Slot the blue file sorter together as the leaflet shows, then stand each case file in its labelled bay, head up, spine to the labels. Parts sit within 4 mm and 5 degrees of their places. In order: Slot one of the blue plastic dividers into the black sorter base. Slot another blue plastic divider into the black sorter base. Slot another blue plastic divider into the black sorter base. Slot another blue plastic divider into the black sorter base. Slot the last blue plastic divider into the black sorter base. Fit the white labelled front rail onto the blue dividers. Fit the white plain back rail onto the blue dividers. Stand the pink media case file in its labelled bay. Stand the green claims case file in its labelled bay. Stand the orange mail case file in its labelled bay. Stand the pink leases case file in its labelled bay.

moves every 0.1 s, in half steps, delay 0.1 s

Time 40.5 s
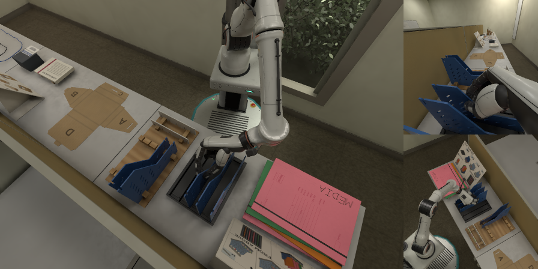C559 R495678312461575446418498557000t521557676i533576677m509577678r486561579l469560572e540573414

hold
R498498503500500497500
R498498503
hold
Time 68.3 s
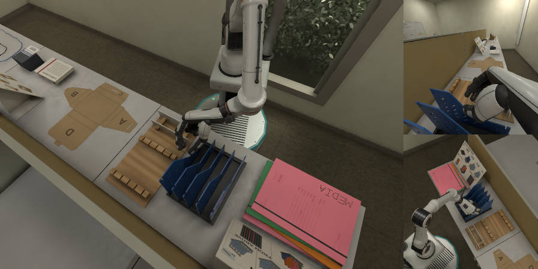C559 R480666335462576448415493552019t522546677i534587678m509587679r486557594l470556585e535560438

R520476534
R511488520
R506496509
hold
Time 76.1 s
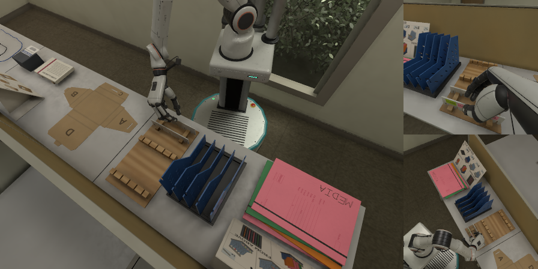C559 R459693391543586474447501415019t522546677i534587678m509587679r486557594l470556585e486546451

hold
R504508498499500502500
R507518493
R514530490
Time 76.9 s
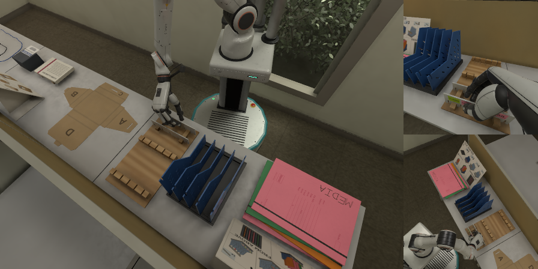C559 R463702388543586474448500415011t522550677i534583678m509582679r486557594l470556585e481551448

Rt499506500i500494500m500494500
Rt500506499i500494499m500493499
Rt500502499i499498499m500498499
Rt501507497i499497498m499496497r500500498l500500499
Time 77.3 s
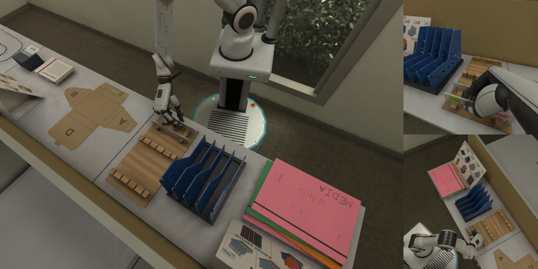C559 R463703388543587474447500415001t521555677i534577678m509577679r486557594l470556585e480552447

Rt501514495i498495498m499494496r500500496l500500496
R502496501t502518494i498493498m499492496r500500496l501500496
R502488501t502516495r500500496l501501496
R502478501r500500496l501501496
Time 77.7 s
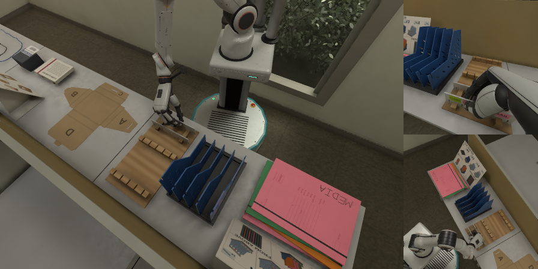C559 R463702388543587474447500415000t521556676i533577678m509577678r486557590l470556581e480552447

R502456501m500491496r500500496
R503436502r500501496l500501497
R503416502497502500500r500501496l500501497
R506404499496502502500
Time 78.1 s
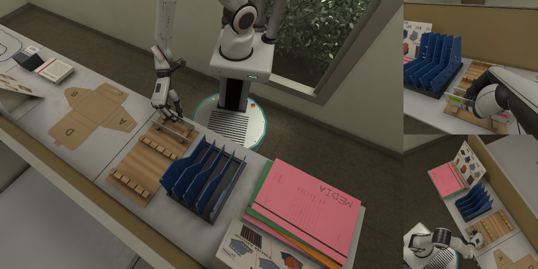C559 R463692388542587473447499415000t521556676i533577678m510576678r486558585l470557577e488546450

R521404488496502502500r499501496l500501497
R538418473496502502500
R558450456
R574480440498500499500r500502498l500501499
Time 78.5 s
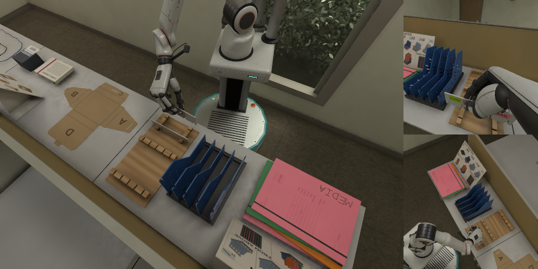C559 R469673384539587469445495417000t521556676i533577678m510576678r486559581l469559573e507535456

R581500435
R582504436
R582502436
R579502433
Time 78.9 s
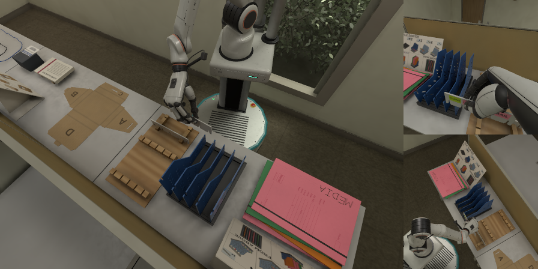C559 R486673370539587470445496417000t521556676i533577678m510576678r486560580l469560573e517533454

R574502437
R545502464
R516500487
hold
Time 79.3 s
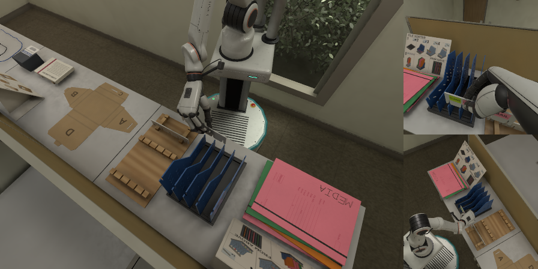C559 R499673360539587470445496417000t521556676i533577678m510576678r486560580l469560573e521533450

hold
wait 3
R499498502
hold
hold
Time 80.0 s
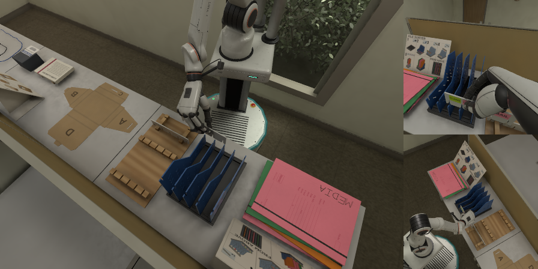C559 R498673360540587469445496417000t521556676i533577678m510576678r486560580l469560573e521533450

hold
R502498494500498500500
R509498484
R522498472498498499500
R538500463497498500500
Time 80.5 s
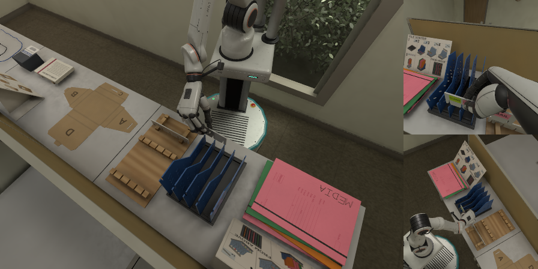C559 R499673358540587470446496416000t521556676i533577678m510576678r486560580l469560573e520533449

R556502456497498500500
R567502454
R565504460497498500500
R555504471
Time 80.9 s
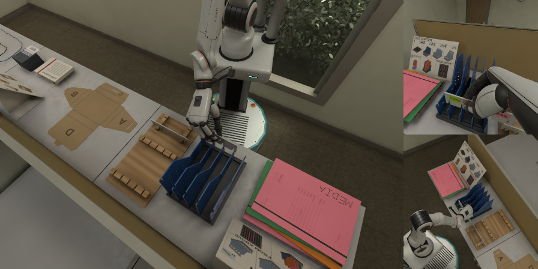C559 R510674349540586469447495415000t521556676i533577678m510576678r486560580l469560573e523534445

R539502483498498499500
R523500492t500515494r499501499
R510500497
hold
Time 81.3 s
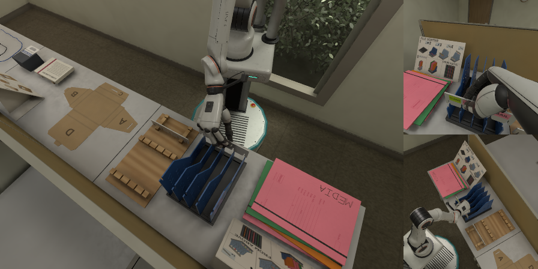C559 R519675344541586469448494415000t521556676i533577678m510576678r486560580l469560573e525534442

R500498503
hold
hold
hold
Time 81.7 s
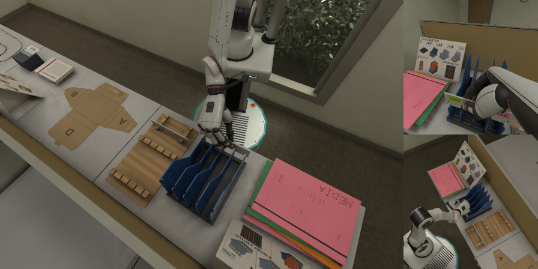C559 R520675344541586469448494415000t521556676i533577678m510576678r485561579l469560572e525534442

R500506500499502502500
R503514500498502503500
R502520501496502502500
R500522500
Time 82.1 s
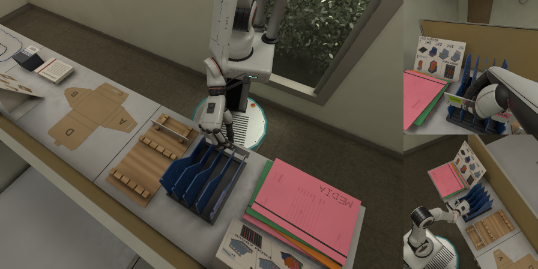C559 R520677344540586468447493415000t521556676i533577678m510576678r485561579l469560572e525535440

R499524502499502502500
R499522502
R500518503
R499514502
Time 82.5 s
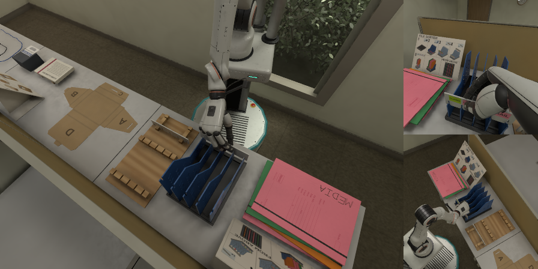C559 R520682344539586467447492416000t521556676i533577678m510576678r485561579l469560572e523537434

hold
hold
hold
hold
R500506503
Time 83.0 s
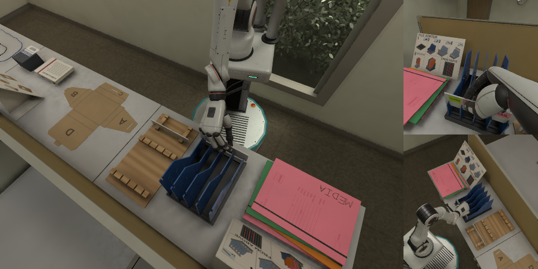C559 R520684344539586467447491416000t521556676i533577678m510576678r485561579l469560572e522538432

R500512503t501515495i499494498m498492496
R500518500
R500520500
R500520503
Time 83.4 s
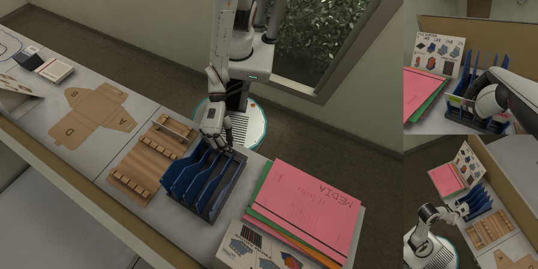C559 R520686344539586467447492416000t521556676i533577678m508576678r485561579l469560572e521540429

R500518503
R499516502
R500512500
R499506502
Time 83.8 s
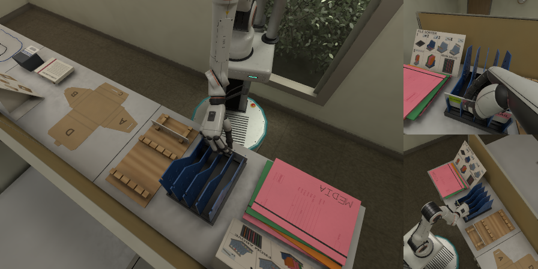C559 R520691344539586467447492416000t521556676i533577678m508576678r485561579l469560572e519542425

R500504503500500500500
hold
hold
Rt500512496i499496498m500495497
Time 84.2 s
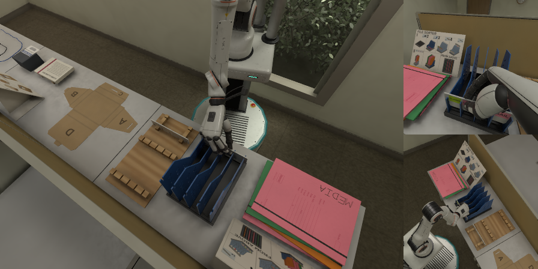C559 R520691344539586466446491416000t521556676i533577678m508576678r485561579l469560572e519543424

Rt500504499i500499499m500498499
Rt500499500i500501500m500501500
R499502502t500499500i500501500m500501500
Rt500498500i500502501m500502500
Rt500498500i500503501m500502500
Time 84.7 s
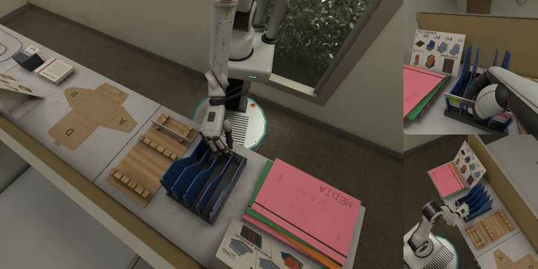C559 R520691344539586466446491416002t521554677i534577678m508577678r485561579l469560572e519543424

Rt500494500i500508501m500507500r500499502l500499502
Rt500493500i500510500m500510500l500500504
Rt500496500i500510500m500510500r500497509l500498505
Ri500507500m501507500r500498506l502497508
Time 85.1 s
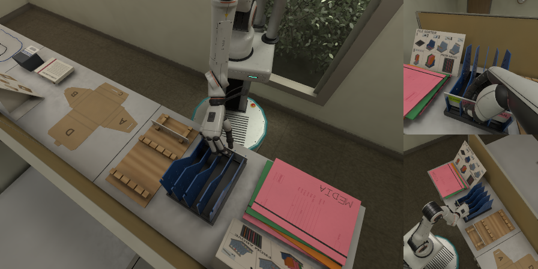C559 R520692344539586467447491416015t521548676i533584678m508585678r485560582l468559575e519543423

hold
Rr501498505l501499503
Ri501500500m500498500l500500503
Ri501498500m500496500r500499504
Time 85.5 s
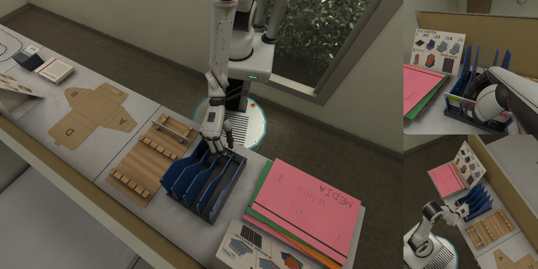C559 R520692344539586467447492416021t521547676i533590678m509590678r486556590l469556582e519543423

Ri500497500r500501502
Ri500496500r500501502l501499501
Rr500501502
R499488504
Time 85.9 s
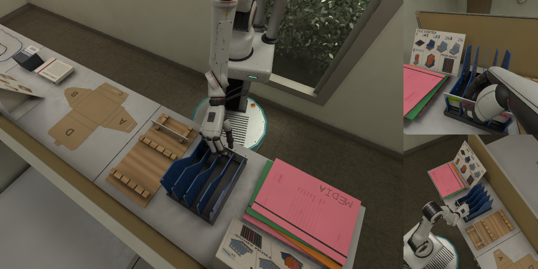C559 R520692344539586467447492416017t521547676i534586678m509586678r486557593l470556584e519543423

R497474505
R491452509
R482440514500500497500t500498500i500502500m500501500
R461448524503502490500
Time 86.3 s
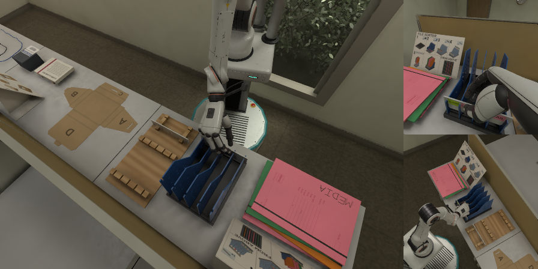C559 R519684345539586466446491416017t521547677i534585678m509586678r486557594l470555584e521540429

R438466529507504480500
R426482531512504476500
R426496531516504477500
R426504531518502481500
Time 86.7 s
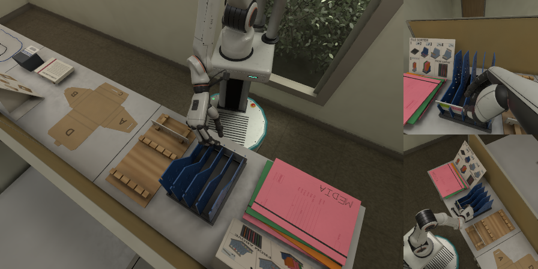C559 R506678351550581470444504417020t521545677i534587678m509587678r486557594l470555584e518536440

R430506529520498485500
R434504527524496490500
R435504525526494494500
R441504524529494501500
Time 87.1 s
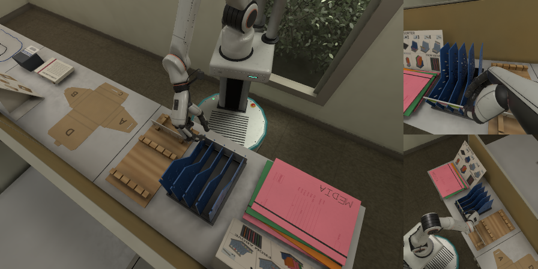C559 R492679357559579483446523419020t521545677i534587678m509587678r486557594l470555584e510538441

R443504521533492506500
R450504519534490512500
R454506516533490516500
R461506514532490520500
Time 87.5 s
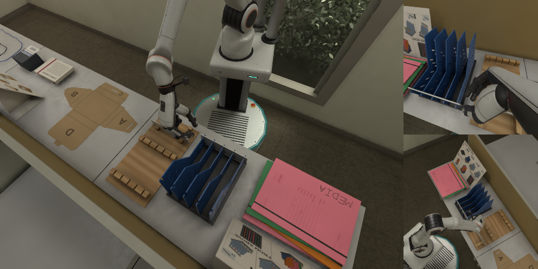C559 R480680363555583505449539423020t521545677i534587678m509587678r486557594l470555584e507539439

R465506512530490524500
R467506511529492528500
R473506510528492530500
R476506510525492530500
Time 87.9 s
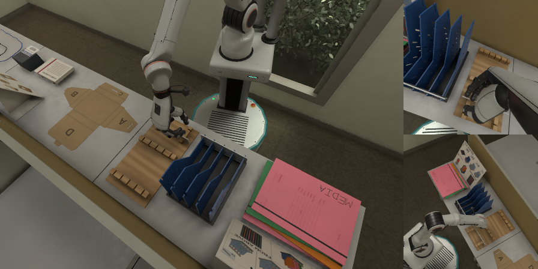C559 R471682367540588526445546430020t521545677i534587678m509587678r486557594l470555584e507540436

R479508509522492531500
R480510511521490532500
R483510510520490534500
R483512510516490536500
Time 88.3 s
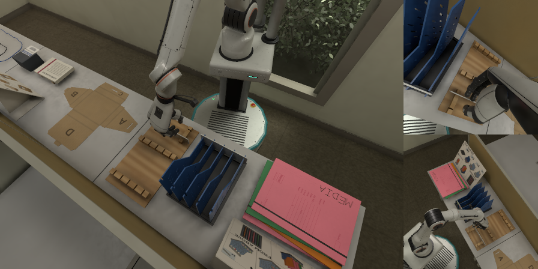C559 R464684371519589542438544435020t521545677i534587678m509587678r486557594l470555584e510541432

R485514511513488536500
R486514512510486534500
R488516514507484535500
R488516514503482534500
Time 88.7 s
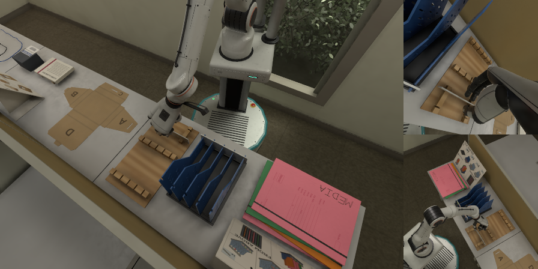C559 R458687373493587549433533433020t521545677i534587678m509587678r486557594l470555584e513542429

R490518515500480532500
R490520515495480528500
R491520516491482523500
R491520516487482518500
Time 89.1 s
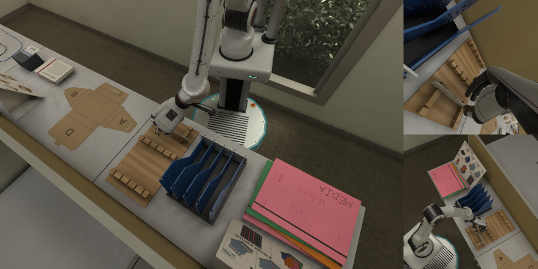C559 R453691376468584545437517424020t521545677i534587678m509587678r486557594l470555584e515542427

R491522516485482511500
R493522517482484504500
R496518512484488501500
R499512509488492499500
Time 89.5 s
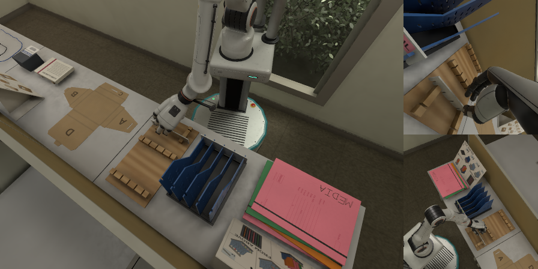C559 R450695378458585530446503416020t521545677i534587678m509587678r486557594l470555584e513543427

hold
hold
hold
R498508506
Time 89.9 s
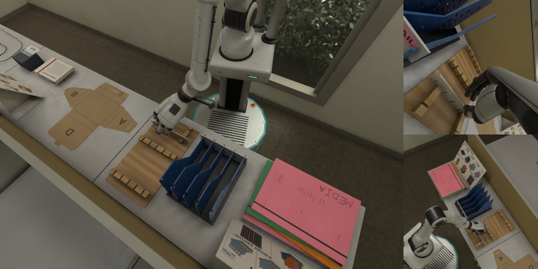C559 R450696378458587526448500415020t521545677i534587678m509587678r486557594l470555584e511543427

R493518510499500502500
R486530512
R482536514t500503500i500497500m500498500
R484532513t500505500i500495500m500495500
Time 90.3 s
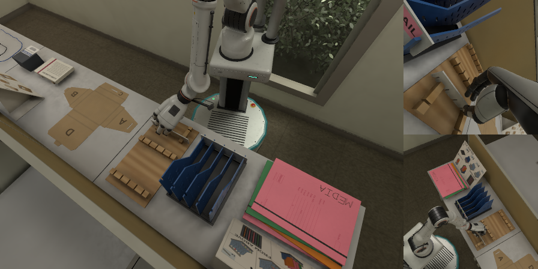C559 R448701380457586526448500415020t521545677i534587678m509587678r486557594l470555584e509545425

R490522507i500495500
R495510504t500505500i500495500m500495500
Rt500504500i500495500m500495500
Rt500504500i500495500m500495500
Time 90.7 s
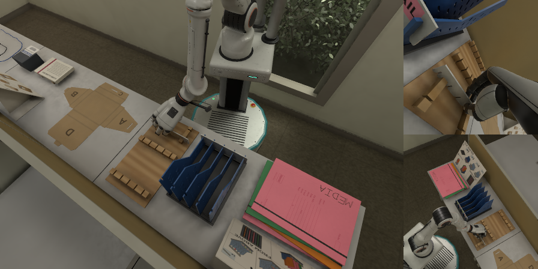C559 R446705381457587526448500415008t521551677i534581678m509581678r486557594l470555584e504549422

Rt500504500i500495500m500495500
Rt500504500i500495500m500495500
Rt500502499i499498499m500499499
R500498503t501508497i498496498m499497498r500500497l500501498
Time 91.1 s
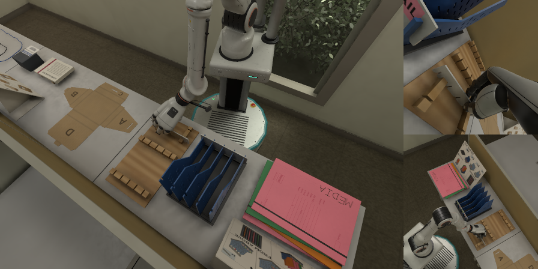C559 R446705381457586526448500415001t521554677i534576679m509576679r486557594l470555584e504549422

R500488503t502515494i498494497m499495496r500500496l501500496
R500474500t502516495i498493497m499493497r500500496l501501496
R498452499i499492497r500500496l501501496
R496430495r500500496l501501496
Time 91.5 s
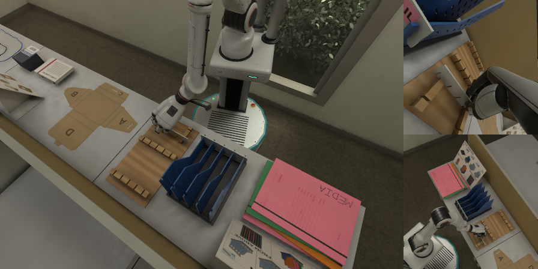C559 R446702381457586526448500414000t521556676i533576678m509576677r486557590l470556581e506547424

R490414483498500499500r500500496
R480406469r499501496l500501497
R473404459499498502500r499501496l500501497
R472404453
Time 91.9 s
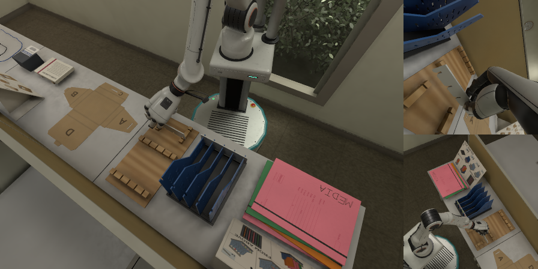C559 R443683376457587525449499414000t521556676i534576678m509576678r486557585l470557576e513539435

R472406453497498500500m499492496r500501496l500501497
R472406453
R480408449496500502500
R493416441r499502499l500501499
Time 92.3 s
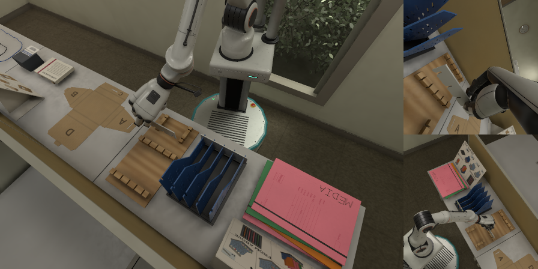C559 R436663365456587523450497414000t521556676i534576678m508576678r486558581l469559573e519535443

R513428430499498502500
R533442423499498502500
R549456417t501514495r500502499
R558470418
